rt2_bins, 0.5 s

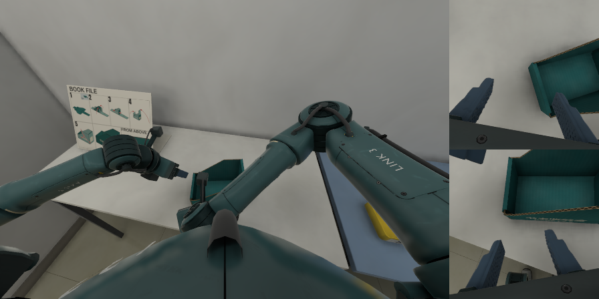R 301 71 124, 50 17 -85, 31 -95 0, 55. L 416 174 163, 43 -20 -88, -43 -90 -1, 80. Base. Head 0 46. Camera 110 0 578, 70 0 -72, 0 -100 0

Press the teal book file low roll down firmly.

0 124 144 103 133 114 117 253 131 117 113 135 155 156 196 128 128 128 128 128
